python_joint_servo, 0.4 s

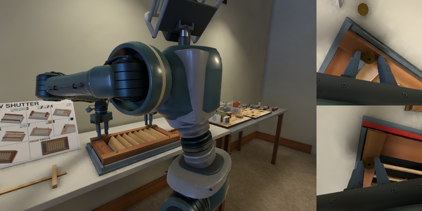R joints 55 55 -65 113 -110 94 135, 405 -242 79, 0 0 -100, -99 -15 0, 23. L joints 86 17 -102 81 -92 77 -110, 494 45 77, 0 0 -100, 9 -100 0, 37. Torso joints 425. Base. Camera -225 480 388, 59 -78 -19, -80 -60 0
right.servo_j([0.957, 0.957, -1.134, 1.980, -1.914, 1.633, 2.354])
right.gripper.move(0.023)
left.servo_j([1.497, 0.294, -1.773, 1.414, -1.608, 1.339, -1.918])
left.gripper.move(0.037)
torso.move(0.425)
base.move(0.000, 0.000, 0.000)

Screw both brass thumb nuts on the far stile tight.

right.servo_j([0.957, 0.956, -1.133, 1.978, -1.913, 1.633, 2.361])
right.gripper.move(0.000)
left.servo_j([1.494, 0.297, -1.756, 1.413, -1.613, 1.355, -1.283])
